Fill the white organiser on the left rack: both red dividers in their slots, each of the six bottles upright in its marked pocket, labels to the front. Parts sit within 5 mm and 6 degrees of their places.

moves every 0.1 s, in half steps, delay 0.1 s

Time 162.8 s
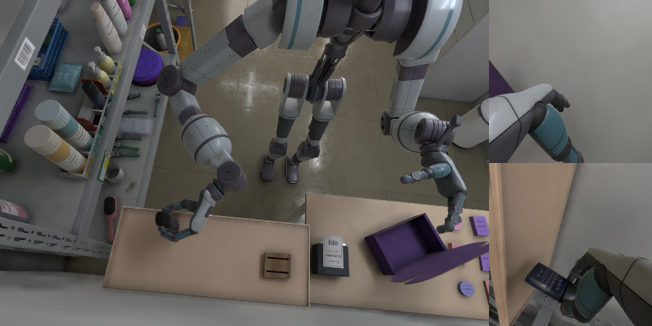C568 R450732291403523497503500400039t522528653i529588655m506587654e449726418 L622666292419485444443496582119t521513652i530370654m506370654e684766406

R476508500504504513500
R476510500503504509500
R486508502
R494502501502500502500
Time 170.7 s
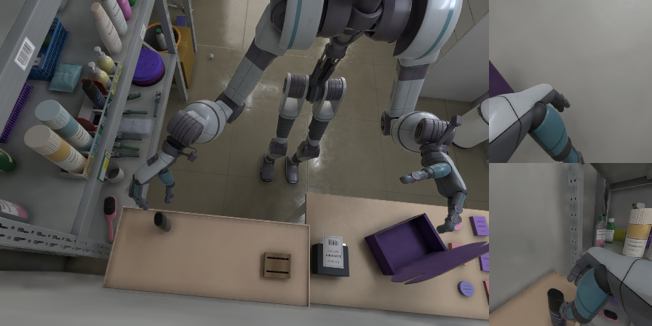C568 R443722304504580440405485474048t521524653i529592655m506592654e499764419 L622666292419485444443496582119t521513652i530370654m506370654e684766406

R489504502489510484500
R490506500489510484500
R490508498490508486500
R492508497492506488500
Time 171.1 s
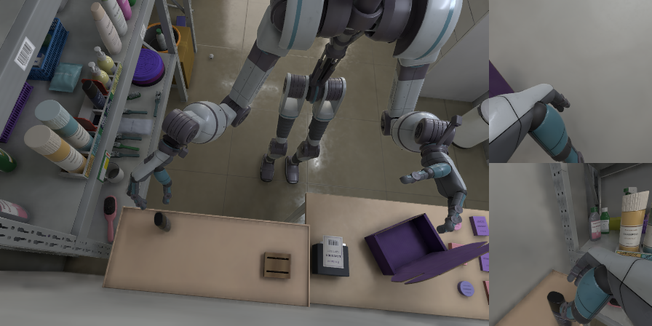C568 R442723304510574433402496481048t521524653i529592655m506592654e505766415 L622666292419485444443496582119t521513652i530370654m506370654e684766406

R494506497495504495500
hold
hold
R500500500500500500500
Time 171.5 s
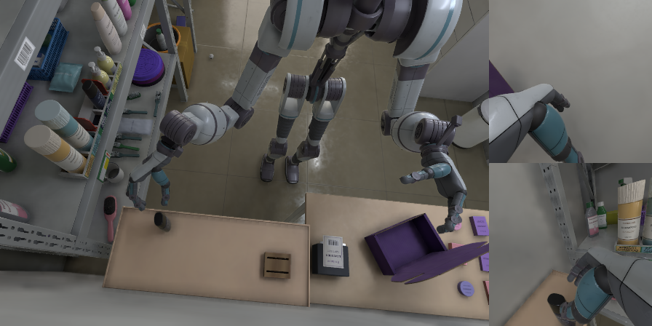C568 R440724303511570430401500484048t521524653i529592655m506592654e508767414 L622666292419485444443496582119t521513652i530370654m506370654e684766406

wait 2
R507508493
R513518484500502498500
R517528473502502498500
R516532466
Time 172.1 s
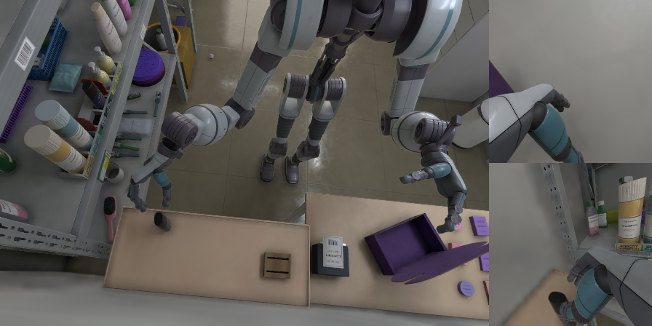C568 R442725302512570430401501484048t521524653i529592655m506592654e509767414 L622666292419485444443496582119t521513652i530370654m506370654e684766406

R512534466
R508534469e513502498
R503526474e506502499
R501518482
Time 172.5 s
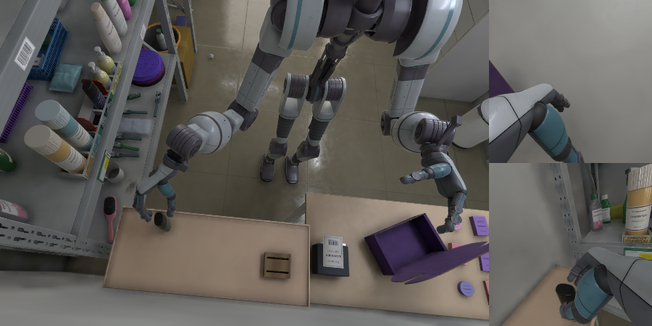C568 R444732295512571431401501485048t521524653i529592655m506592654e513768412 L622666292419485444443496582119t521513652i530370654m506370654e684766406

hold
hold
hold
Rt500504500i500496500m500497500
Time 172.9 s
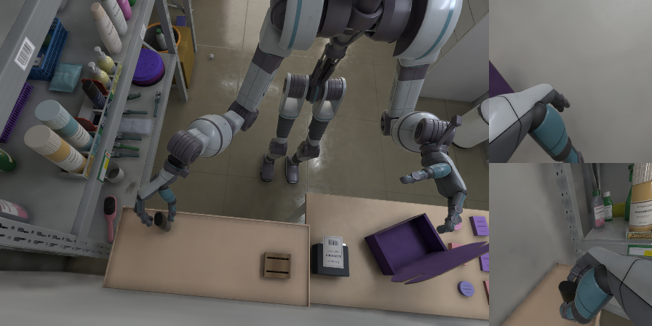C568 R445734293511571430401501485048t521524653i529592655m506592654e513768412 L622666292419485444443496582119t521513652i530370654m506370654e684766406

Rt500506500i500494500m500495500
hold
Rt500505500i500494500m500495500
Rt500504500i500494500m500495500
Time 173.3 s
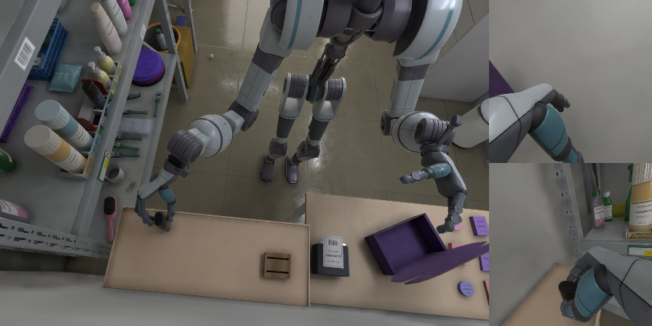C568 R445734293511571430401501485038t522529653i529587655m506588654e513768412 L622666292419485444444496582119t521513652i530370654m506370654e684766406

Rt500504500i500494500m500495500
Rt500504500i500494500m500495500
Rt500504500i500494500m500495500
Rt500501500i500499500m500495500
